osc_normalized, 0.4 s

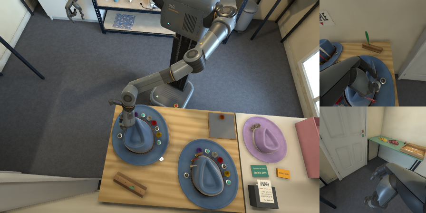R 295 -670 1130, 25 44 -86, 77 -63 -10, 31, tips 17 14 123, 26 79 125, 6 44 75, -13 40 67. L 744 -43 1021, 17 -42 -89, -60 -76 25, 4, tips 17 -32 124, 25 -61 125, 6 -44 75, -13 -40 66. Base. Camera 912 257 1963, -36 -16 -92, -48 88 4

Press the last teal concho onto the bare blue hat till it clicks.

[0.000, 0.000, 0.000, 0.000, 0.000, 0.000, 0.34, 0.000, 0.000, 0.000, 0.000, 0.000, 0.000, 0.000, 0.000, 0.000, 0.000, 0.000, 0.000, -0.049, 0.113, 0.205, 0.031, -0.066, 0.001, 0.92, 0.000, 0.000, 0.000, 0.000, 0.000, 0.000, 0.000, 0.000, 0.000, 0.000, 0.000, 0.000, 0.000, 0.000, 0.000]
